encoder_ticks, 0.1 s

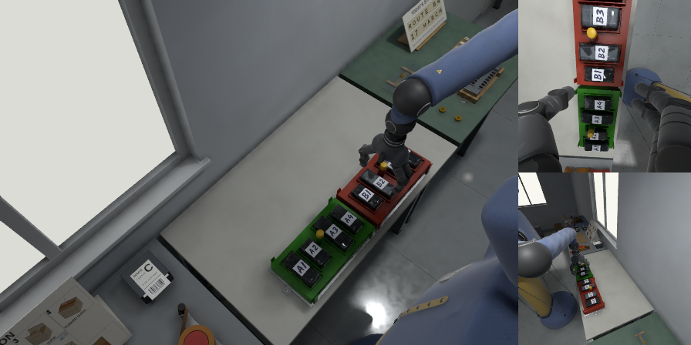R joints 117 55 -118 142 -75 5 -13, 500 -276 245, 1 0 -100, -99 -12 -1, 102, tips 0 -64 177, 15 61 178, -15 61 178. Torso joints 760. Base. Camera 153 425 1402, 44 -31 -84, -64 -76 -6
3383,2668,710,3659,1193,2103,1905,102,0,-64,177,15,61,178,-15,61,178,760,0,0,2048

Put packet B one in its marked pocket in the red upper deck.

3402,2664,697,3658,1200,2119,1905,102,0,-64,177,15,62,178,-15,61,178,760,0,0,2048
